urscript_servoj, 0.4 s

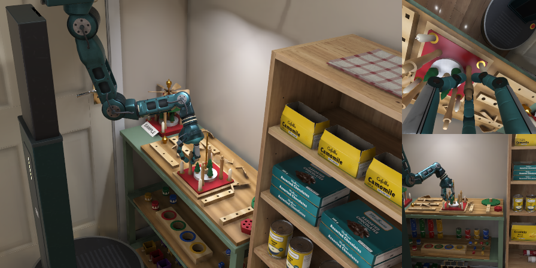R joints 25 9 93 -35 -83 -120, 405 -220 109, 0 0 -100, -5 100 0, 13, tips 0 -15 152, 12 7 152, -13 7 152. Torso joints 792. Base. Camera -426 -1694 1193, 44 75 -50, 87 -49 4
servoj([0.4356, 0.1648, 1.6313, -0.6063, -1.4448, -2.0914])
rq_move(233)
set_thumb([0.000, -0.015, 0.152])
set_index([0.012, 0.007, 0.152])
set_middle([-0.013, 0.007, 0.152])
set_torso([0.792])
set_base([0.000, 0.000, 0.0000])

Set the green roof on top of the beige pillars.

rq_move(217)
set_thumb([0.000, -0.019, 0.152])
set_index([0.016, 0.009, 0.152])
set_middle([-0.016, 0.010, 0.152])
